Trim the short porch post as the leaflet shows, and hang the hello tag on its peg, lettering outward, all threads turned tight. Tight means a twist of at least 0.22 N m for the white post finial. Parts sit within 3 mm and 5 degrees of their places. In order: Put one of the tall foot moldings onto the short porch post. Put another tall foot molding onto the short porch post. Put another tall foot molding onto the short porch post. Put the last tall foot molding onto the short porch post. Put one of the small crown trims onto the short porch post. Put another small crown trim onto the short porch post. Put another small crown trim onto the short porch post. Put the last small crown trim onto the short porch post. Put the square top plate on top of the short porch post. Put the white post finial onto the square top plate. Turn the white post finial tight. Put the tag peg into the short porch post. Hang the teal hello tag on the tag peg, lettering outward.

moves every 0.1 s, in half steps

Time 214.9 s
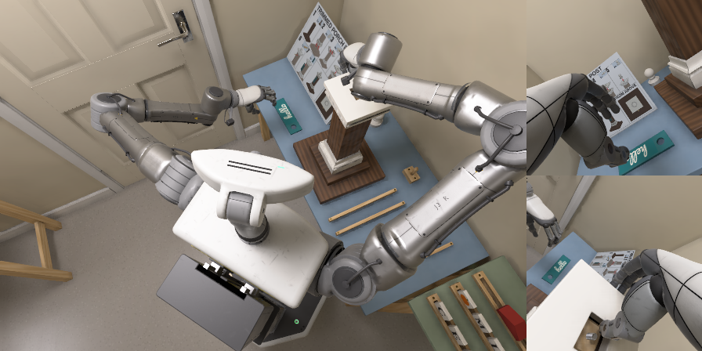C568 R547710408518598499462508592050t513518634i525584635m506584636r489583631e592627314 L477784432534593516416537461054t513484634i525414635m506414635r489414631e362716387

R501508497t501530493
R499506496t501530493
R499504496t501529493
Rt501529493
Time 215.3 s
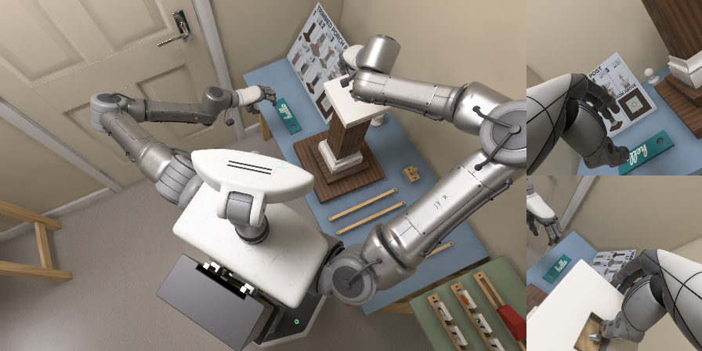C568 R546712408518598499462508592050t513518634i525584635m507584636r489583631e593628315 L477784432534593516416537461054t513484634i525414635m506414635r489414631e362716387

Rt501530493
Rt501530493
Rt501530493
Rt501530493
Rt501530493
Rt501530493
Rt500529493
Rt500529493
Rt500530493
Rt500530493
Rt500530493
Rt500526494i499486498m500492498r500497500
Rt499519497i500490499m500494499
Rt499515498i500492499m500495499r500498500
Rt498511498i500494499m500496499
Rt498510498i500496499m500497499r500499500
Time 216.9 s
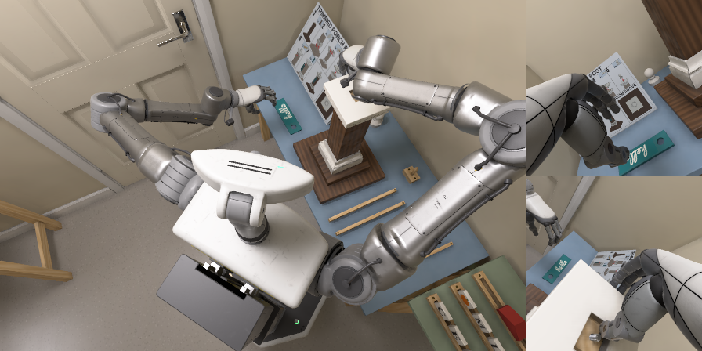C568 R546712408518598499462508592051t513517634i525584635m507584636r489584631e593628315 L477784432534593516416537461054t513484634i525414635m506414635r489414631e362716387

Rt499508499i500497500m500498500
Rt499507499
Rt499506500i499497500
Rt499506499
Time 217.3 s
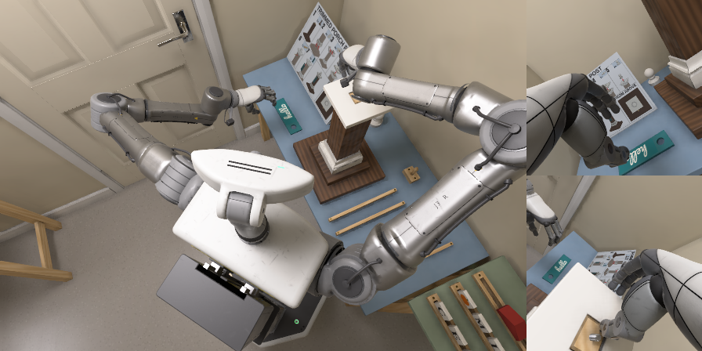C568 R546712408518598499462508592046t514521634i525584636m507583636r489583631e593628315 L477784432534593516416537461054t513484634i525414635m506414635r489414631e362716387

Rt500503500i499497500m500497500
R500500496t500501500i500497500
Rm500498499
Rt500499500
hold
R500498496
Rt500499500i500499500m499500500r500501500
Rt499496500i500502500m500503500r500503500
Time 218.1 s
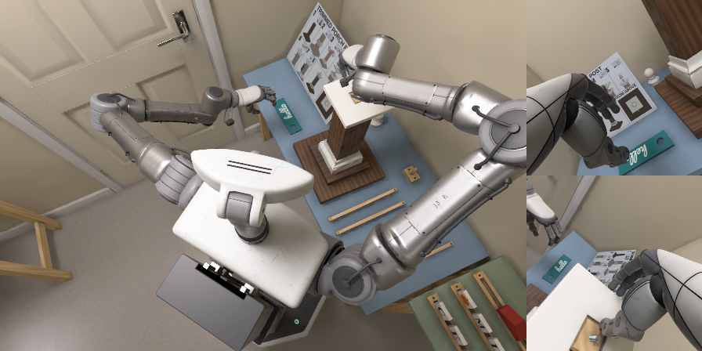C568 R546712408518598499462508592045t514521634i525583636m506582635r489583631e593628315 L477784432534593516416537461054t513484634i525414635m506414635r489414631e362716387

Rt499493500i500504500m500506500r500505500
Ri500504499
Ri500503500
Rr500501500
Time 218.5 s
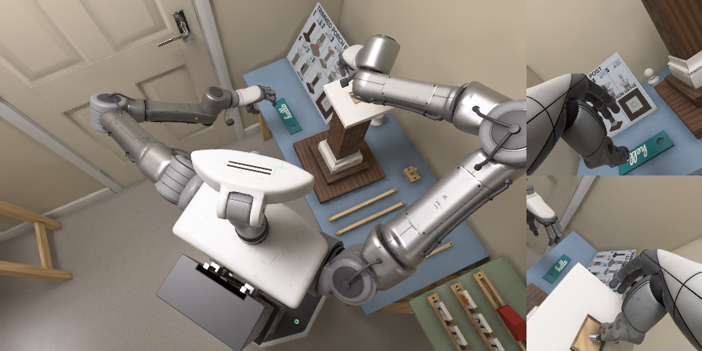C568 R546712408518598499462508592057t513515634i525588635m507587635r489588631e593628315 L477784432534593516416537461054t513484634i525414635m506414635r489414631e362716387

R501492497
R501482497
R500466496
R500452496
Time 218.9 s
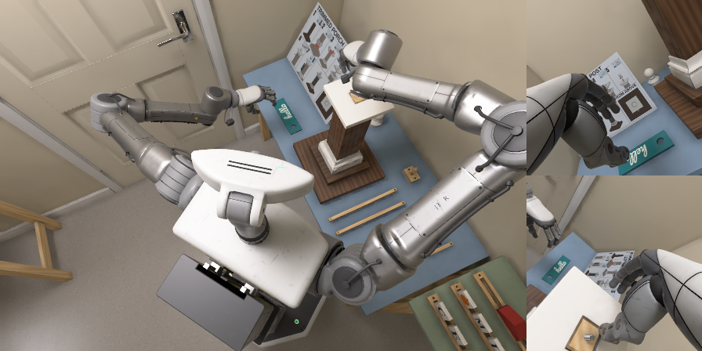C568 R546707408518598499462508592057t513514634i525588636m507588635r489588631e592627314 L477784432534593516416537461054t513484634i525414635m506414635r489414631e362716387

R500448496
R501454497
R501472497
R501488497
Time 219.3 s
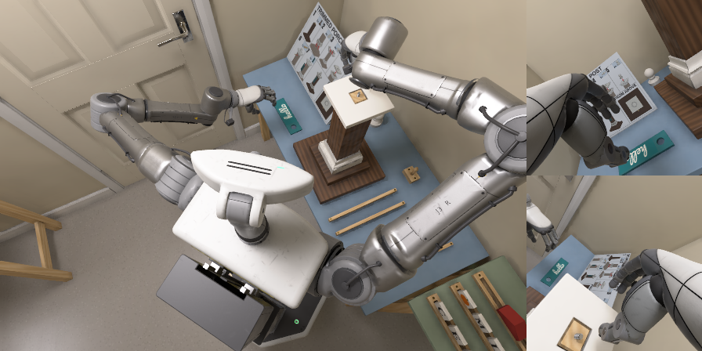C568 R546700408518598499462508592057t513514634i525588636m507588635r489588631e592625311 L477784432534593516416537461054t513484634i525414635m506414635r489414631e362716387

hold
hold
hold
Rt500498500i499502500m500498500
Rt498492501i497509501m499484492r499491498
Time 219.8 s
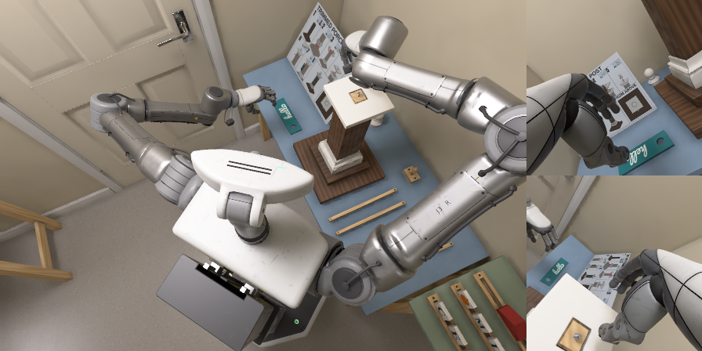C568 R546700408518598499462508592058t512513634i524589636m507586635r489588631e592625311 L477784432534593516416537461054t513484634i525414635m506414635r489414631e362716387

Rt497484501i494517501m499469476r499471485
Rt497480499i494516499m500465460r500457458
Rt498484498i495513497m501478457r501468451
Rm501492472r502487464
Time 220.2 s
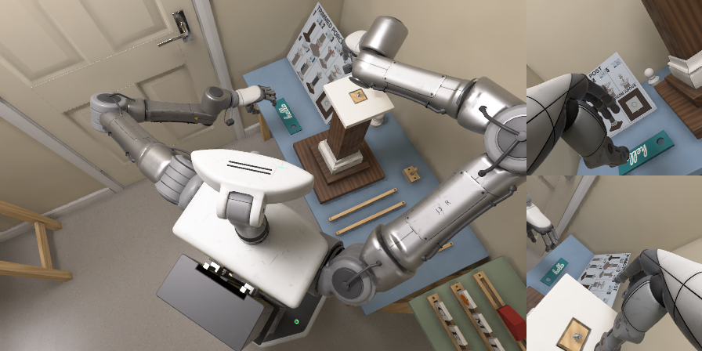C568 R546700408518598499462508592069t509491633i518606636m506547587r489543584e592625311 L477784432534593516416537461054t513484634i525414635m506414635r489414631e362716387

Ri498507498m501499489
Rm500500496r501499493
Rt500503501i499502500r500501495
R516504503503498497500t501506501i500496501e501502502
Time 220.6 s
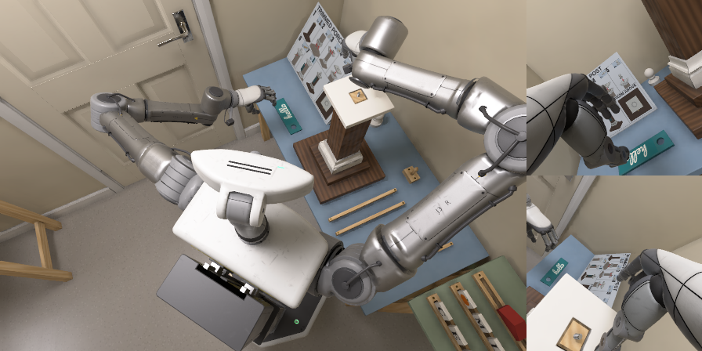C568 R546700408518598499462508592073t509490633i516611635m507547581r490542573e592625311 L477784432534593516416537461054t513484634i525414635m506414635r489414631e362716387

R538510512506494493500t501509501i500492501e509510501
R567520520510490488500t502510500i500491500e523522500
R589532527513486484500t502510500i500490500e536536500
R597540533517484487500t502509500i500491500e544544499
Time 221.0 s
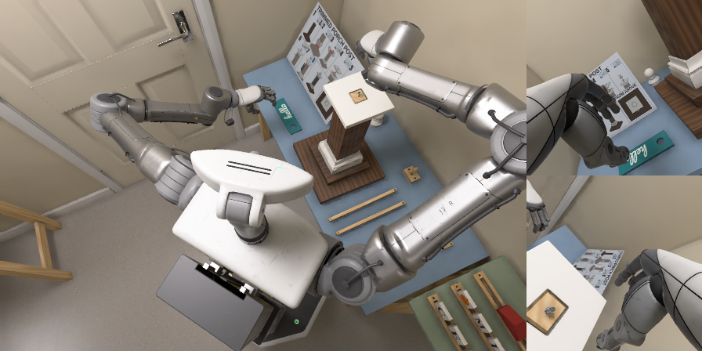C568 R562705414527596509455505589052t511504634i516597636m507547580r490544572e596629310 L477784432534593516416537461054t513484634i525414635m506414635r489414631e362716387

R597546533518486491500t500502500i500499500
R594552529519486493500t500504500i500496500m500500499r500500499
R591560528520488497500t500500499i500500499m500499500
R588568530520490503500t501503500i500497500m500500501
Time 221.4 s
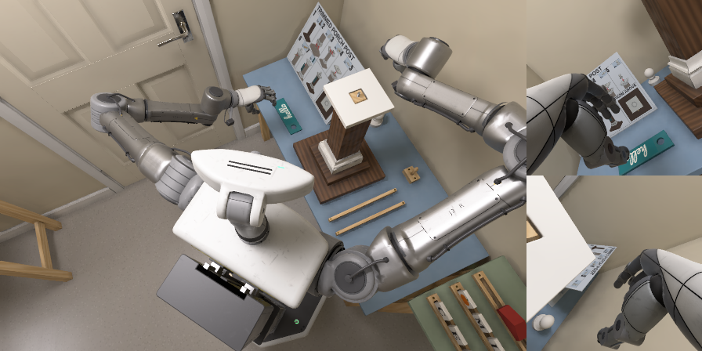C568 R582717422529593524447495585046t512508634i516594635m507547580r490544571e607641309 L477784432534593516416537461054t513484634i525414635m506414635r489414631e362716387

R583580529518492508500t499500500m500500501
R574588528515494512500t500507500i500493500m500500499r500500499
R566594529514498514500t500501500i500498500m500500499r500500501
R555600529511504517500t500502500i500498500r500500501
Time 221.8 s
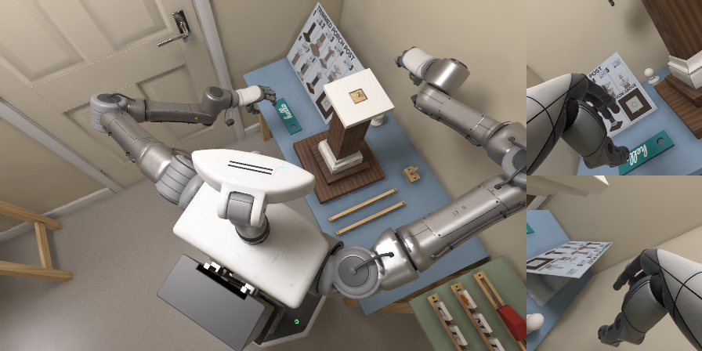C568 R595734428521592532445484582040t512512634i516589635m507547580r490543571e616660311 L477784432534593516416537461054t513484634i525414635m506414635r489414631e362716387

R546606528505508519500i500502500m500500501
R532610529501514521500i500501500
R519612529498518522500
R510614528492524520500
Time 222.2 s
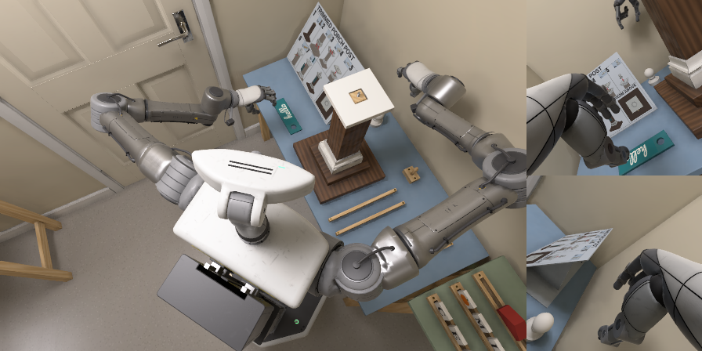C568 R602757434510595531455476586041t512511634i516591636m507547580r490544572e618680317 L477784432534593516416537461054t513484634i525414635m506414635r489414631e362716387

R500610530490528519500
R489610529485532518500e469604543
R481610528482536515500e457598550
R472608529479540512500e443594559
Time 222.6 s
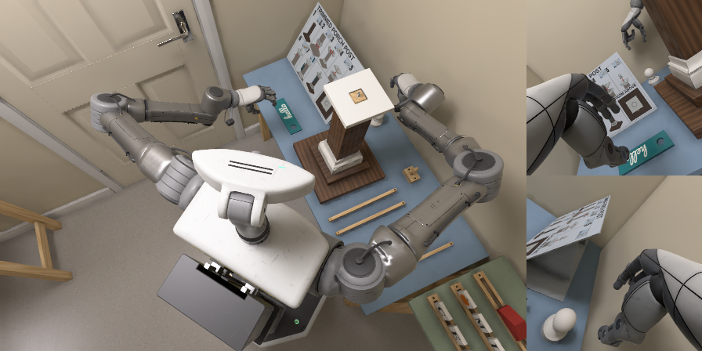C568 R600785441503599516482485597041t512511634i516591636m507547581r490544572e612700326 L477784432534593516416537461054t513484634i525414635m506414635r489414631e362716387

R468606529476542511500e429586562
R469590526479538508500e425570562
R473568520484532504500
R483538511490520502500
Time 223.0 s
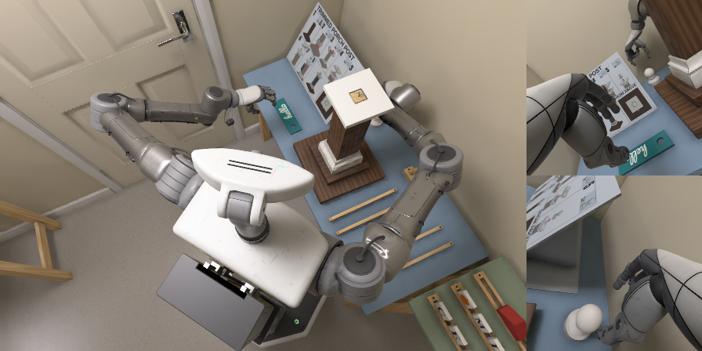C568 R595802445500600502505498600041t512511634i516591636m507547581r490544572e599715337 L477784433534593516416537461054t513484634i525414635m506414635r489414631e362716387

R492512501
hold
hold
hold
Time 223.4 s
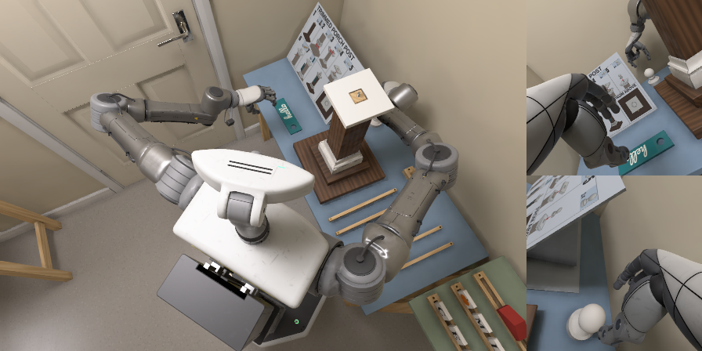C568 R594803445499600500509500600041t512511634i516591636m507547581r490544572e597716339 L477784432534593516416537461054t513484634i525414635m506414635r489414631e362716387

hold
R497498499
hold
hold
hold
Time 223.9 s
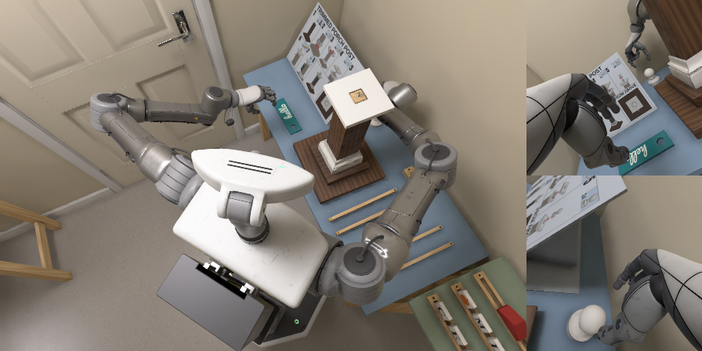C568 R594803446499600500509500600041t512511634i516591636m507547581r490544572e596716339 L477784432534593516416537461054t513484634i525414635m506414635r489414631e362716387

R499506496
R498514494499502498500
R499528492
R502538493
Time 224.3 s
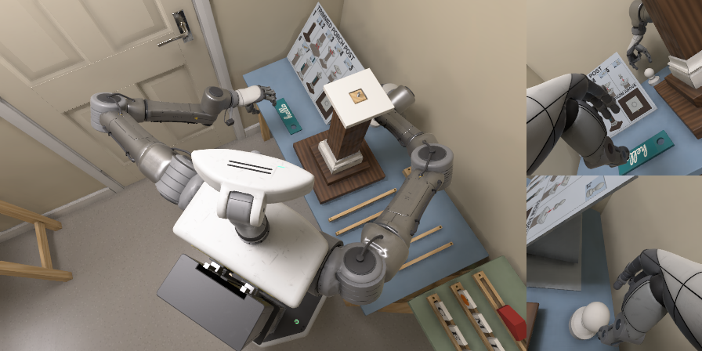C568 R594807445500600500510500600041t512511634i516591636m507547581r490544572e595719339 L477784432534593516416537461054t513484634i525414635m506414635r489414631e362716387

R500546496
R499546496
R500542494
R500534496
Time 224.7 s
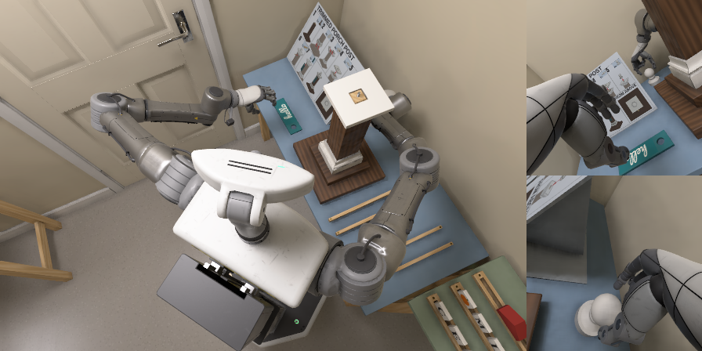C568 R594818445500600500510500600041t512511634i516591636m507547581r490544572e589726341 L477784432534593516416537461054t513484634i525414635m506414635r489414631e362716387

R499522496
R499510496
R499504496
R500500496
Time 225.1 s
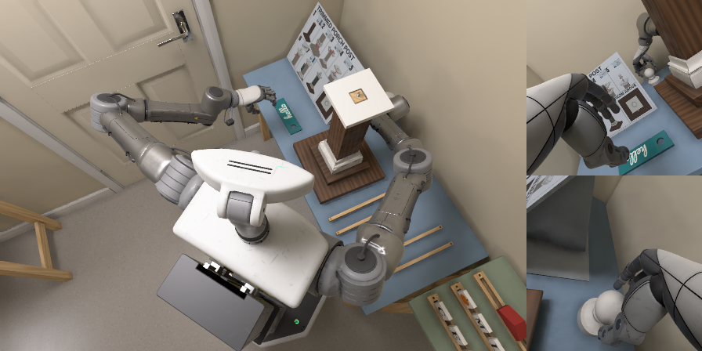C568 R594821445500600500510500600041t512511634i516591636m507547581r490544572e586729341 L477784432534593516416537461054t513484634i525414635m506414635r489414631e362716387

hold
Rt500499500i500499500
Rt500503500i500495500
Rt501506500i500492500
Rt502509500i500490500
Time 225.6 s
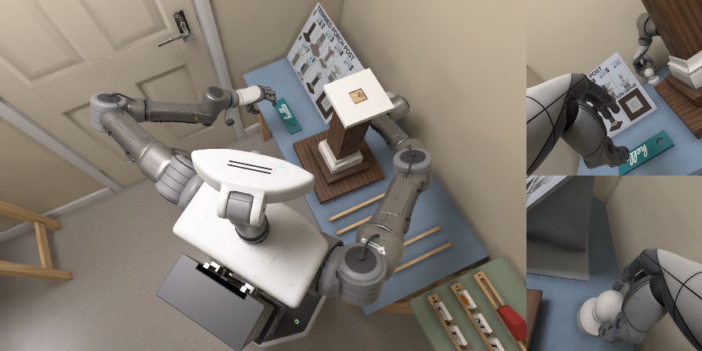C568 R594821445500600500510500600037t513514634i516586636m507547581r490544572e586729342 L477784432534593516416537461054t513484634i525414635m506414635r489414631e362716387

Rt501509500i500495500
Rt499498500i500499500
Rt499501500i500494499m500500499r500500499
Rt500507499i501488498m500500496r500500497
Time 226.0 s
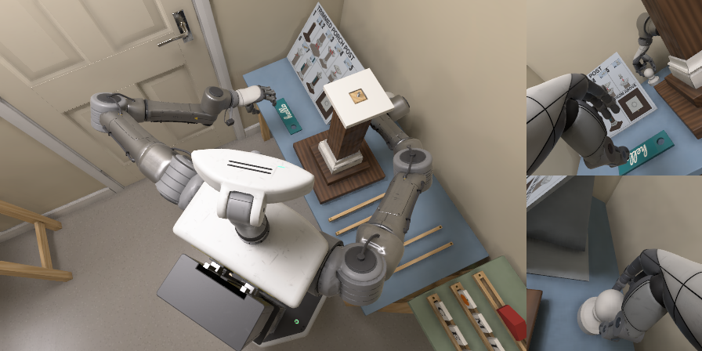C568 R594821445500600500510500600031t513517634i516581635m507547580r490544571e586729341 L477784432534593516416537461054t513484634i525414635m506414635r489414631e362716387

Rt500512498i501485497r500500497
Rt500512498i501488498m500500496r500500497
Rt501515497i502485497m500500497r500500497
Rt501515498m500500497r500500497
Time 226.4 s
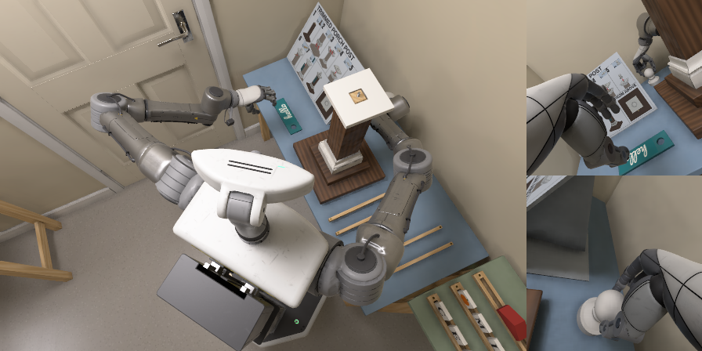C568 R594821445500600500510500600028t513519634i517578635m507547575r490544567e586729341 L477784432534593516416537461054t513484634i525414635m506414635r489414631e362716387

Rt501515498m500500497r500500497
Rt501515498m500500497r500500497
Rt501515498m500500497r500501497
R500496494t501515498m500500497r500501497
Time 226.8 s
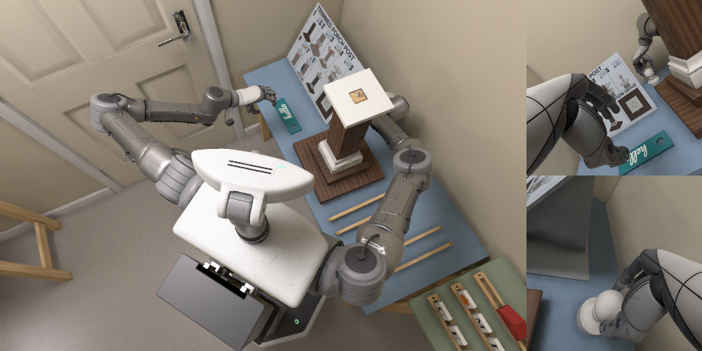C568 R594821445500600500510500600028t513518634i517578635m507547571r490544563e586729341 L477784432534593516416537461054t513484634i525414635m506414635r489414631e362716387

R499494492t501515498m500501497
Rt501515498r499501498
Rt501515498m500501498
Rt501515498r500502499
Rt501515497
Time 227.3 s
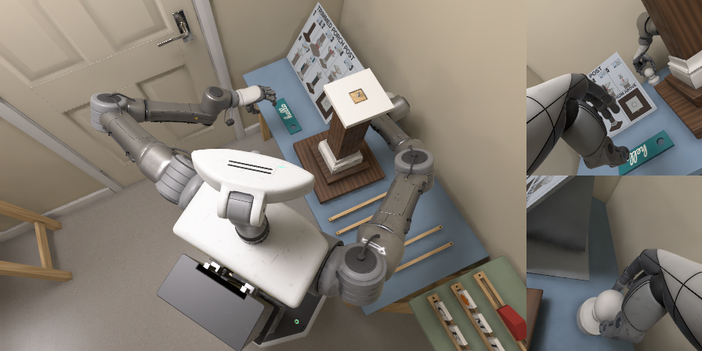C568 R594821445500600500510500600028t513518634i517578635m507548568r489546560e587729341 L477784432534593516416537461054t513484634i525414635m506414635r489414631e362716387

R498492494t501515497
R498484494t501514498
R500470494t501514498e513476501
R500454496t501515498
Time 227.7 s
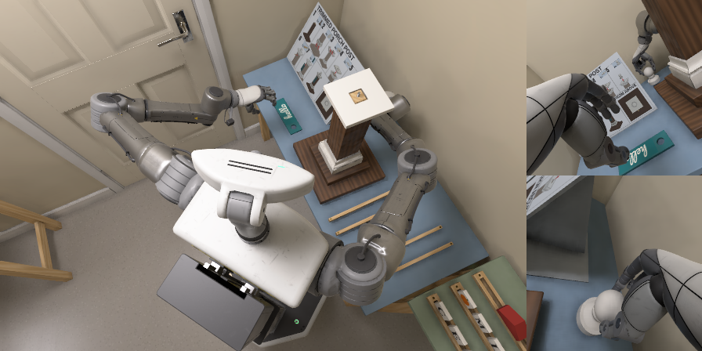C568 R594818445500600500510500600028t513518634i517578635m507548567r489547560e589727340 L477784432534593516416537461054t513484634i525414635m506414635r489414631e362716387

R500436494500498500500t501515498
R498422490500494500500t501515498
R501406487499488503500t501515498
R503396480498482505500t501515498e543414489
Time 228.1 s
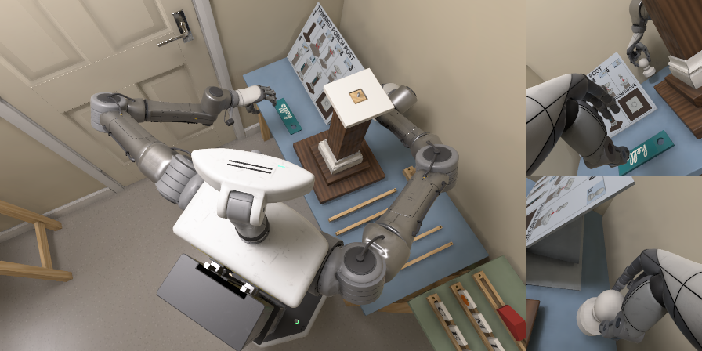C568 R594802444501600500505500600028t513518634i517578635m507548567r489547560e598715338 L477784432534593516416537461054t513484634i525414635m506414635r489414631e362716387

R501386474498476505500t501515498e541404485
R500380472500470504500t501515498e537408480
R500376472500468504500t501515498i501486497
R499378473497466503500t501515497
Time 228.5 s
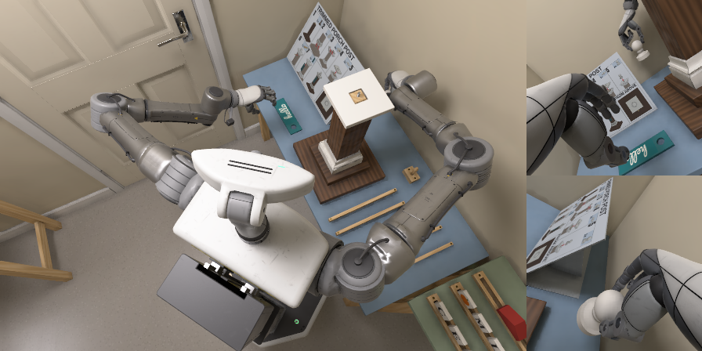C568 R594778439498600500486500599028t513518634i517578635m507548567r489547560e608696332 L477784432534593516416537461054t513484634i525414635m506414635r489414631e362716387

R495378474497466503500t501515498
R493378475499466503500t501514498
R493380475499466503500e509458484
R488378474499464503500e503460490
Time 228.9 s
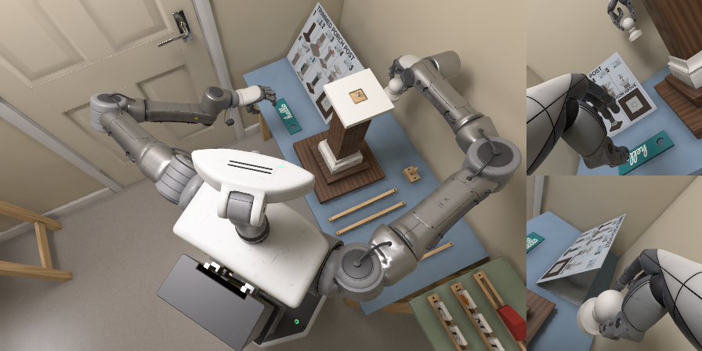C568 R593754435498600499462500593028t513518634i516578635m507548567r489547560e612685326 L477784432534593516416537461054t513484634i525414635m506414635r489414631e362716387

R486378473499462503500e497462499
R483380470500460500500e494460502
R478380470500458500500
R474382469500458500500
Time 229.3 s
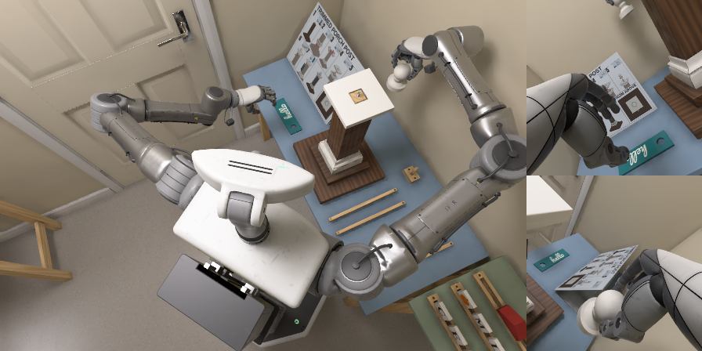C568 R590729429498600499438500578028t513518634i516578635m507548567r489547560e612675324 L477784432534593516416537461054t513484634i525414635m506414635r489414631e362716387

R471386466500456500500
R465390462500454500500t501514498e478460515
R457396458500454500500t501514498e475458520
R449400455499452498500t501514498e473460519
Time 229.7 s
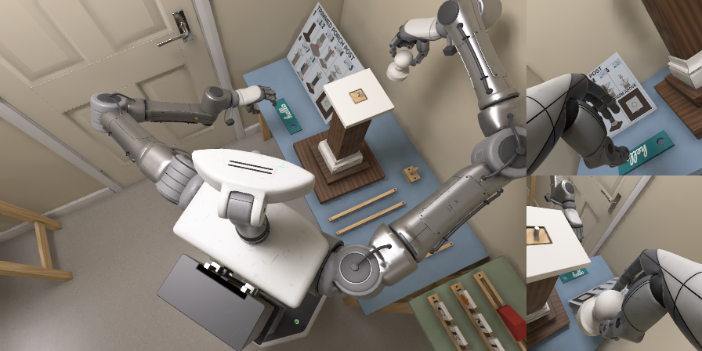C568 R583706422500600500416500554028t513518634i516578635m507548567r489547560e610667324 L477784432534593516416537461054t513484634i525414635m506414635r489414631e362716387

R443410449499448498500t501514498e473468519
R435420445499448498500t501514498e473470519
R429434439498448501500t501514498e476474517
R422446433498446501500t501514498e481478511
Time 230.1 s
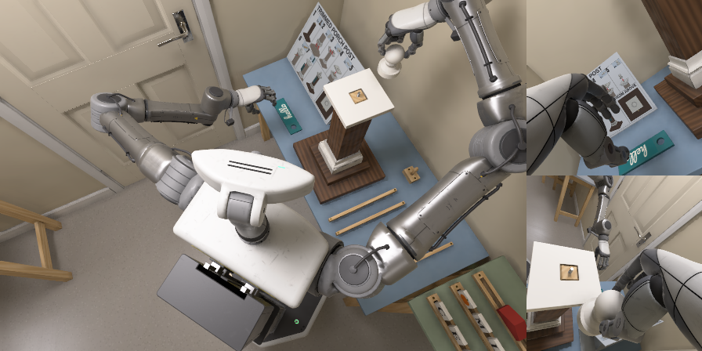C568 R571691413502600501403501525028t513518634i516578635m507548567r489547560e606660326 L477784432534593516416537461054t513484634i525414635m506414635r489414631e362716387

R419460430498448501500t501514498e484486510
R419476430499452503500t501514498e489494510
R431494440499460503500t501514498e494500507
R452516456499472503500t501514498e499512509
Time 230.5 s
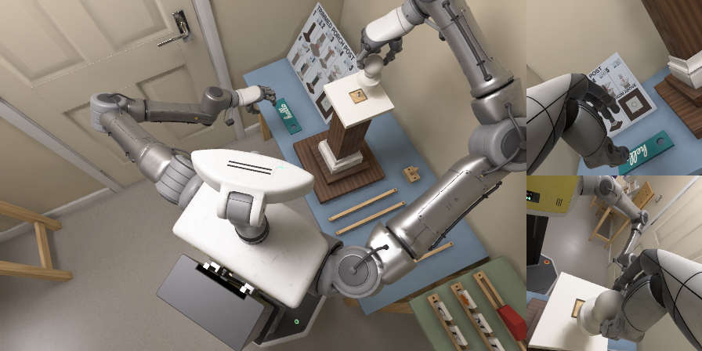C568 R553684398501600502401502486028t513518634i516578635m507548567r489547560e605657326 L477784432534593516416537461054t513484634i525414635m506414635r489414631e362716387

R473528474499484503500t501514498
R490530489t501514498
R498520494t501514498
R500508496t501514498
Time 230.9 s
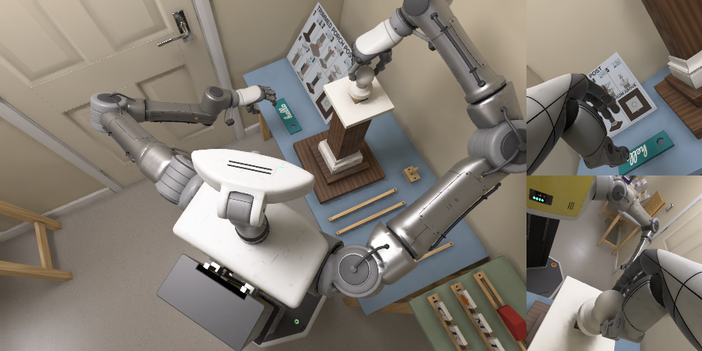C568 R550690395500600502402501479028t513518634i516578635m507548567r489547560e606661326 L477784433534593516416537461054t513484634i525414635m506414635r489414631e362716387

Rt501514498
R499498496t501514498
Rt501514498
Rt501514498
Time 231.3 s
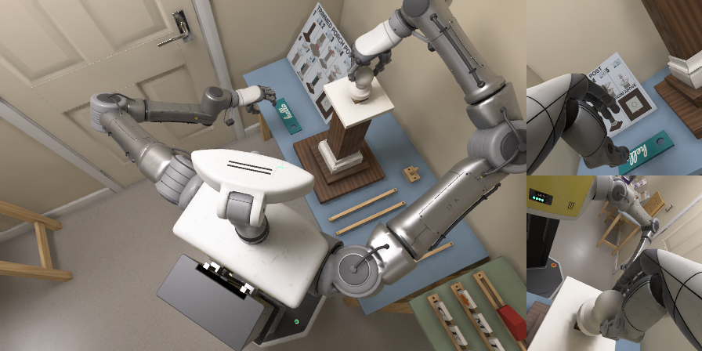C568 R549690395500600502402500479028t513518634i516578635m507548567r489547560e606661326 L477784432534593516416537461054t513484634i525414635m506414635r489414631e362716387

Rt501514498
R503500497t501514498
R504500499t501514498
Rt501514498
Rt501514498
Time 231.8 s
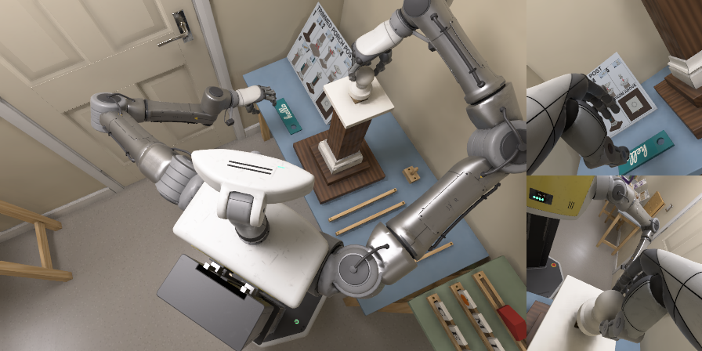C568 R550691395500600502402500479028t513518634i516578635m507548567r489547560e606661326 L477784432534593516416537461054t513484634i525414635m506414635r489414631e362716387

R500498496t501514498
Rt501514498
R500500496t501514498
R500504496t501514498
R500506496t501514498
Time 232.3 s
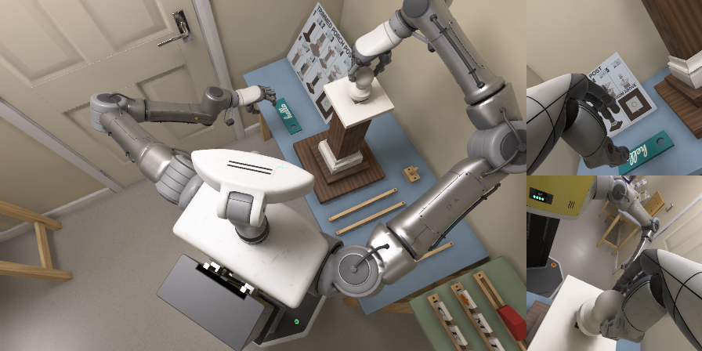C568 R550692395500600502402500479028t513518634i516578635m507548567r489547560e606662326 L477784432534593516416537461054t513484634i525414635m506414635r489414631e362716387

R502508495t501514498
R502510495t501514498
R501510497t501514498
R501510497t501514498
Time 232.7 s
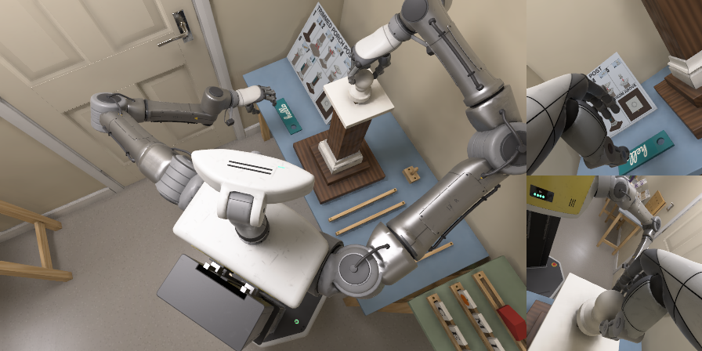C568 R550694395500600502402500479028t513518634i516578635m507548567r489547560e607663326 L477784432534593516416537461054t513484634i525414635m506414635r489414631e362716387

R500508496t501514498
R500506496500500500500t501514498
R500504496t501514498
Rt501514498
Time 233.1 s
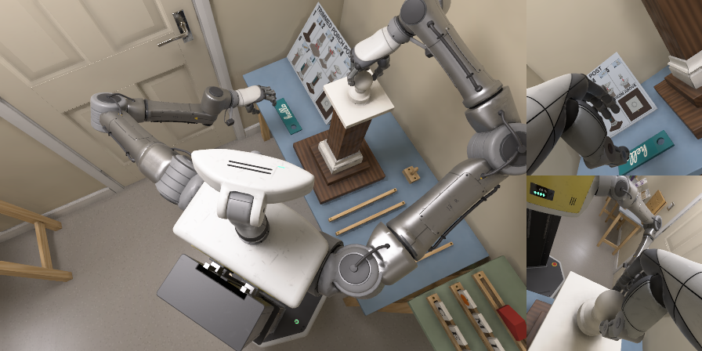C568 R550696395500600501402500479028t513518634i516578635m507548567r489547560e607664326 L477784432534593516416537461054t513484634i525414635m506414635r489414631e362716387

R500496496t501514498
Rt501514498
Rt501514498
R500498496t501514498
Rt501514498
Rt501514498
R500498496500506500500t500514498
R499498498500532500500t500513498
R499498498500562500500t500513498i501487498
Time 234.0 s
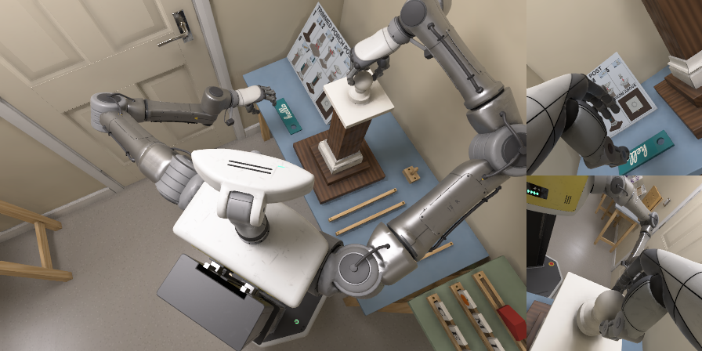C568 R550696395500600501401500484029t513518634i516577635m507548567r489547560e609664324 L477784433534593516416537461054t513484634i525414635m506414635r489414631e362716387

R501498497500590500500t500514498e536468429
R501498497500608500500t500514498
R501498497503616501500t500513498
R501498497503614501500t500510499i502489498e501424427
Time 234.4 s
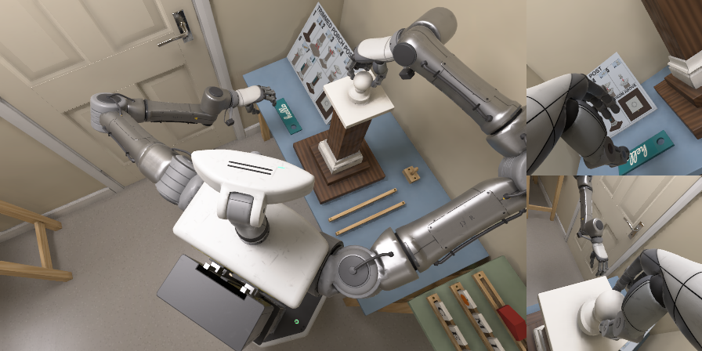C568 R550696396502600499413502550028t513518634i516578635m507548567r489547560e615654308 L477784432534593516416537461054t513484634i525414635m506414635r489414631e362716387

R501498497503610501500t500509499i502490498e479414448
R501498497502608499500t499508499i501491498
R500500496502612499500t500509499
R503500497501616497500t500508499
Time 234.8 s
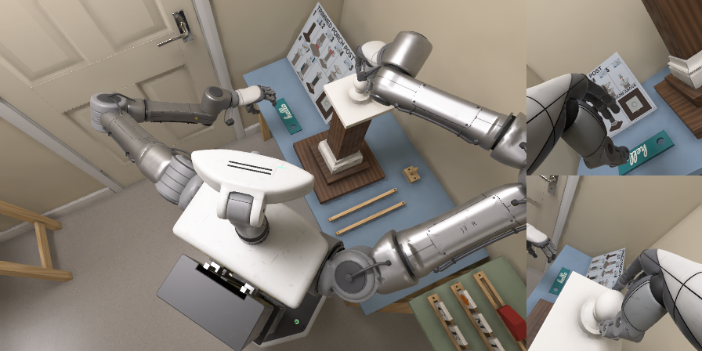C568 R550696396500600498487502599029t513519634i516579635m507548567r489547560e609639301 L477784432534593516416537461054t513484634i525414635m506414635r489414631e362716387

R503498497501604497500t500503500i501496500
R501498497501584497500t500499500i501499500e442458540
R501500497501532497500t500499500i501500500
R500500496501470497500t500498500
